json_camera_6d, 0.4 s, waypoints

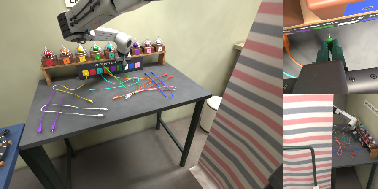R -137 -181 1027, -16 56 81, 92 -21 33, 11. Base. Camera 1309, 1 -83 -56
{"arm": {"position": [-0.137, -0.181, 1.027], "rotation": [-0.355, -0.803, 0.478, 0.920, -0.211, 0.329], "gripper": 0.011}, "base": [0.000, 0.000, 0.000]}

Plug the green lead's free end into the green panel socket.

{"arm": {"position": [-0.145, -0.178, 1.029], "rotation": [-0.353, -0.803, 0.480, 0.921, -0.210, 0.327], "gripper": 0.000}, "base": [0.000, 0.000, 0.000]}
